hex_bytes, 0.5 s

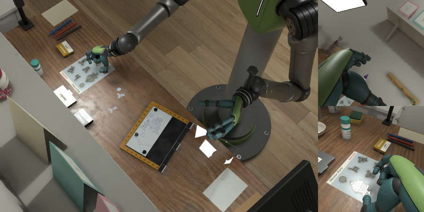R -243 1421 964, -30 89 -34, -75 0 66, 33, tips 15 14 109, 15 80 111, 6 44 75, -10 40 66, -22 39 60. L 174 1105 570, -98 5 -17, -15 20 97, 96, tips 15 12 123, 21 -106 124, 4 -106 125, -13 -107 122, -28 -104 102. Camera 1479, 2 88 48, 100 -2 0

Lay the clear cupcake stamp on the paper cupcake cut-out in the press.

8378419ED7EA8237F5C507FE85A7FB80B7BF7DB8008007E58008007EA8027FD7F2800800800800800800000800800800800800800800800800800800800800800800
